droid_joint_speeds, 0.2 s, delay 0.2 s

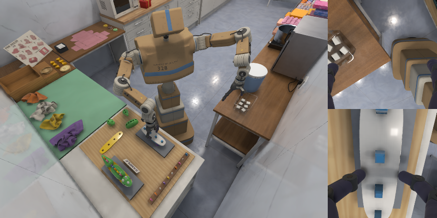R joints 97 22 -116 73 -68 12 18, 468 -256 910, 1 1 -100, -55 84 0, 47, tips 0 -33 146, 0 31 146. L joints 123 38 -126 89 -75 25 -134, 431 359 1042, 0 0 -100, 0 -100 0, 126, tips 0 75 146, 0 -74 147. Torso joints 550. Base. Camera 1041 -281 1915, -60 13 -79, 28 96 -7

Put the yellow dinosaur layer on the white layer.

[0.06, 0.02, 0.02, 0.05, -0.05, 0.02, 0.01, 0.46, 0.000, 0.017, 0.000, 0.000, -0.008, 0.000, 0.00, 0.01, 0.00, 0.01, 0.00, 0.00, 0.00, 0.00, 0.000, 0.000, 0.000, 0.000, 0.000, 0.000, 0.000, 0.000, 0.000, 0.00]
